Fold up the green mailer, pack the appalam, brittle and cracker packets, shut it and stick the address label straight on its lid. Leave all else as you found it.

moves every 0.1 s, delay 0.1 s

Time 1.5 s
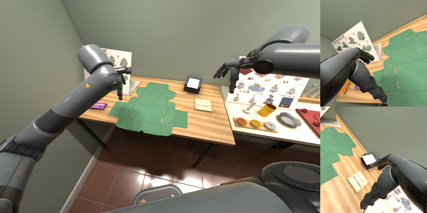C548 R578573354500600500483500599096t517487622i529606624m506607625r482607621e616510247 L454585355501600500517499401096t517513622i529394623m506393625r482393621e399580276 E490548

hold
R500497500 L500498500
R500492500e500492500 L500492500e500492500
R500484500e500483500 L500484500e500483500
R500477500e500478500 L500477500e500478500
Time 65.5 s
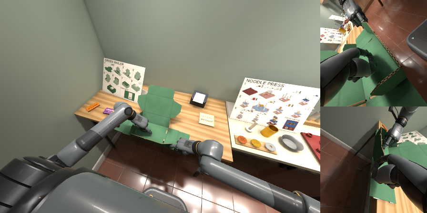C546 R533657312501599512415495552000t536577594i529609621m506540565r487538560e617589238 L474658346501598518404495528000t535422594i530390621m506460565r487462560e407607272 E518547

R485494527497494502500i500501500e491493535
R480497523496493502500
R476499518496492502500
R473502512495492503500i500502499
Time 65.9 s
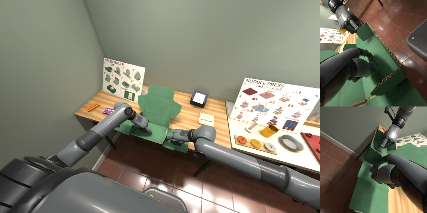C546 R526655323498600507410495544000t536577594i529608622m506540565r487538560e612587254 L474658346501598518404495528000t535422594i530390620m506460565r487462560e407607272 E518547

R473505505495493503500i500503499
R475507498495493502500i500504498
R479508493495493502500
R488506495
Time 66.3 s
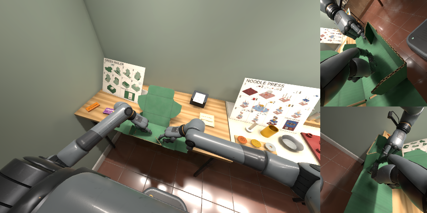C546 R516656323495600500407495535000t536577594i529609621m506540565r487538560e607587261 L474658346501598518404496528000t535422594i530390620m506460565r487462560e407607272 E518547

R498502499i500502499
R509498502503505499500
R517494504507511497500
R524493502508513497500
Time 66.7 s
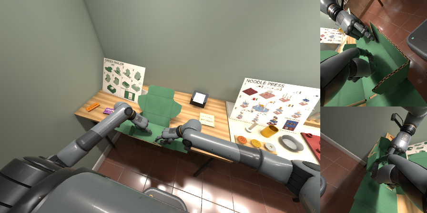C546 R514657322494600499406495535000t536577594i530612619m506540565r487538560e606588261 L474658346501598518404496528000t535422594i530390620m506460565r487462560e407607272 E518547

R528495498507512497500
R534497492506510497500i500498501
R537499485505509497500
R533501477507507495500
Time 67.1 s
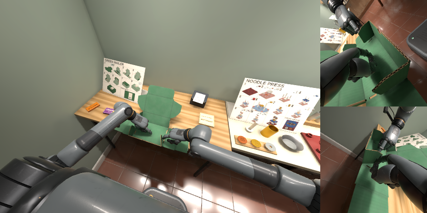C546 R526655321500599511414495550000t536577594i530612620m506540565r487538560e613590248 L474658346501598518404496528000t535422594i530390620m506460565r487462560e407607272 E518547

R526502469511506493500 Li500503502
R522501466512505493500
R521501465512505493500
R521502466513505492500
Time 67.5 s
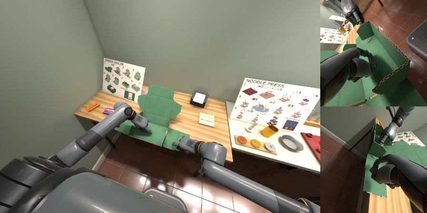C546 R539654309509597524418494557000t536577594i530610620m506540565r487538560e619591226 L474658346501598518404496528000t535422594i530390621m506460565r487462560e407607272 E518547

R521502466512505492500 Li500503501
R519502469511504493500
R516502475509503493500
R510503485506502495500 Li500502500
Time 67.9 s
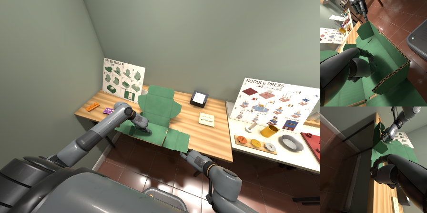C546 R547654295521589540422491561000t536577594i530610620m506540565r487538560e617590201 L474658346501598518404496528000t535422594i529390621m506460565r487462560e407607272 E518547

hold
hold
hold
hold
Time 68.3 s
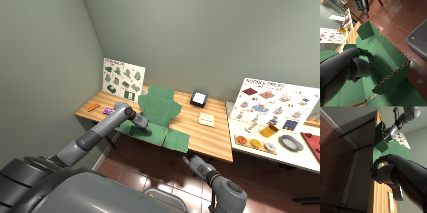C546 R550654290526586544422491562000t536577594i530610620m506540565r487538560e615589193 L474658346501598518404496528000t535422594i530390620m506460565r487462560e407607272 E518547

Rt500493508i500499501m500500501
Rt497474522i500498502m500501503r500500501
Rt491438531i500496503m500501505r500501503
Rt487431521i500496502m500503508r500501504
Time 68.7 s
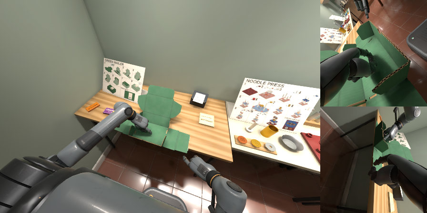C546 R550654290526586544422491562000t534561611i529609622m506541567r487538560e615589194 L474658346501598518404495528000t535422594i530390620m506460565r487462560e407607272 E518547

Rt486440505m500502507r500501504
Rt489466496i500498501m500502505r500502504
Rt494482496
Rr500501502
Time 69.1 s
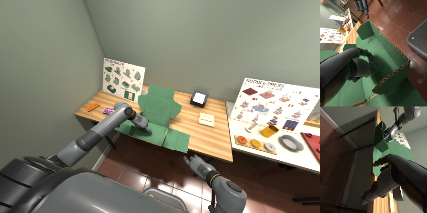C546 R550654290526586544422491562066t519492623i529606623m506543575r487540566e615589194 L474658346501598518404495528000t535422594i530390620m506460565r487462560e407607272 E518547

Li500503502
hold
hold
R493506504504501497500t500503501i500498501 Li500502501
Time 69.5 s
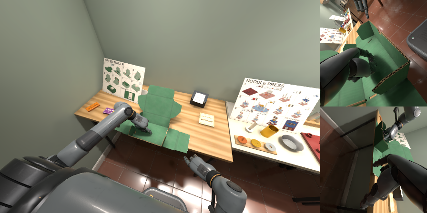C546 R550654290526586544422491562071t517487622i529605624m506544575r487540567e615589194 L474658346501598518404496528000t535422594i530390621m506460565r487462560e407607272 E518547

R486512507508501493500t500505502e477528495
R484515508510501492500t500506502e473530494
R486516508510501493500t500512502i500494502m500500499r500500499
R492518507508501494500t499502501i499494501m500501500r500501500
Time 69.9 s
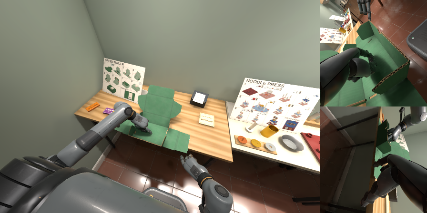C546 R545659293534577553422491562064t517492624i529603625m506544575r487540567e607598192 L474658346501598518404496528000t535422594i530390621m506460565r487462560e407607272 E518547

R497520507507501494500t500501500i500495501m500500499r500501500
R500518510505501495500t500509502i499488502m500500498r500500498 Li500502500
R500515511504500497500t500503499i500499499m500499500r500499500
R500508509i500501499m500500501 Li500501500
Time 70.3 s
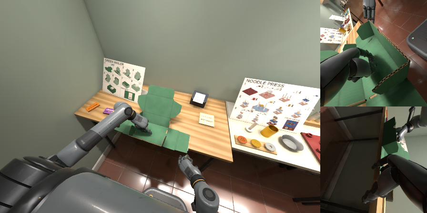C546 R543667297541568561422491562049t517502625i528591627m506544574r487540565e596607190 L474658346501598518404495528000t535422594i530390620m506460565r487462560e407607272 E518547

R499503505i500503498 Li500502501
R498500504t500502499i500498499
R498501503t500506500i500497500
R498501503i500495500 Li500503501
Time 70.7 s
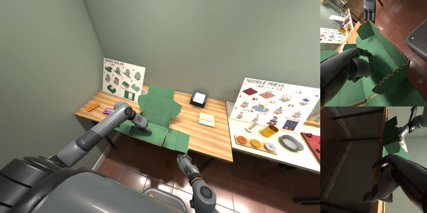C546 R542667299541568561422491562049t517502623i528592625m506544575r487540566e595608191 L474658346501598518404495528000t535422594i530389620m506460565r487462560e407607272 E518547

R498500503t500506500i500495500
R498500503i500496500
R497500503t500505500i500495500
R497501503t500504500i500495500
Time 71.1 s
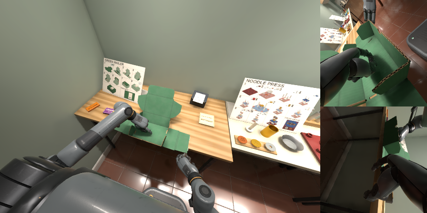C546 R541667299541568561422491562041t517508623i527587625m506544575r487540566e595609192 L474658346501598518404495528000t535422594i530390620m506460565r487462560e407607272 E518547

R498501503t500504500i500495500
R499501503t500503500i500495500
R498500503t500503500i500496500
hold
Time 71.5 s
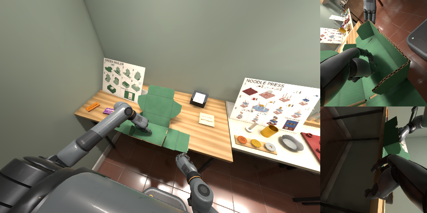C546 R540667300541568561422491562033t517512623i527580625m506544575r487540566e594610192 L474658346501598518404495528000t535422594i530390620m506460565r487462560e407607272 E518547

Rt500505500i500493499m500500499r500500499
Rt499500500i500499500m500500501r500501500
Rt500502500i500497500m500499500
Rt499499500i500502500m500500501r500500501
R502501506
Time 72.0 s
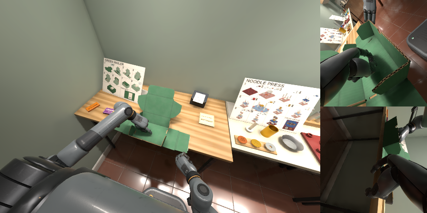C546 R540667300541568561422491562029t517515623i526576625m506544575r487541566e594610193 L474658346501598518404495528000t535422594i530390620m506460565r487462560e407607272 E518547

R504501513501500500500t500499500i500502500
R506500516502500501500 Li500503502
R505497513503500502500
R505489508504499505500
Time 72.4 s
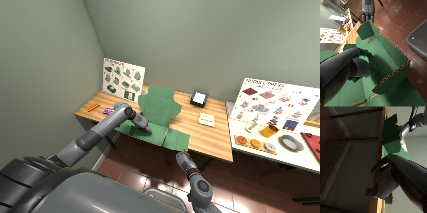C546 R541667304541567562422490562030t517514623i526578625m506544575r487540567e594611195 L474658346501598518404495528000t535422594i530390621m506460565r487462560e407607272 E518547

R505478504506498509500e506492490
R503471503508497513500e504491484 Li500504501
R499470504508496516500m500500499e495495481
R494473506506495516500e492498486 Li500504501
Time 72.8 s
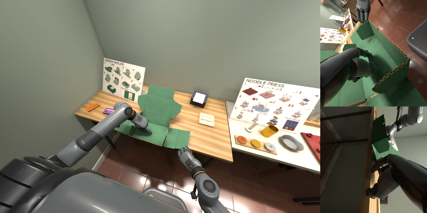C546 R542658307530566569423475558030t517514623i526577625m506544576r487540567e595608191 L474658346501598518404496528000t535422594i530389621m506460565r487462560e407607272 E518547

R489474509503494516500e501498500
R486475512499493515500i500502500e510499512
R484476514497492515500e520497524
R481479515494490514500i500503500e536489542 Li500506502
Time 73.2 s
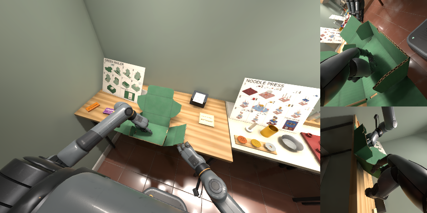C546 R537647309509567573426455550029t517514623i526577625m506544575r487540567e596607190 L474658346501598518404495528000t535422594i530388620m506460565r487462560e407607272 E518547

R480482516491488512500e544479556
R482487518489488510500e539474562
R485491520487489509500i500502501e530472562 Li500506502
R489494520486490507500e521474556 Li500507502
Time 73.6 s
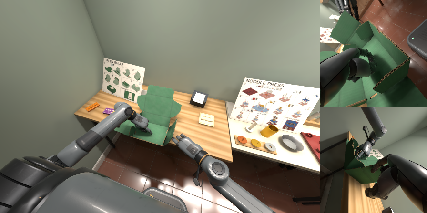C546 R528640316485575565428447544030t517514623i526578625m506544575r487540567e612600212 L474658346500598518404495528000t535422594i530389620m506460565r487462560e406607272 E518547

R491495520487491506500e513477547
R494497515491494505500e506484532 Li499507503
Re502492514
Ri500500499 Li499508503
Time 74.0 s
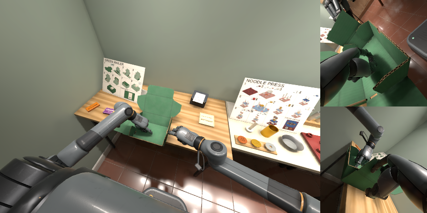C546 R524637323470583547427448545030t517514623i526579626m506544575r487540567e618590232 L474658346501598518404495528000t535422594i530388620m506460565r487462560e407607272 E518547

hold
hold
Li499508503
R499501502
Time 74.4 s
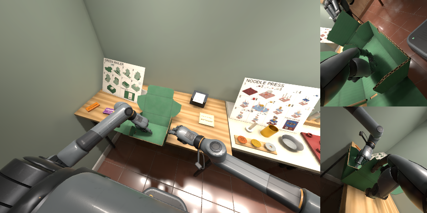C546 R524637323470583547427448545030t517514623i526578625m506544575r487540567e618590232 L474658346501598518404496528000t535422594i530389620m506460565r487462560e407607272 E518547

R498500502 Li499509503
hold
hold
hold
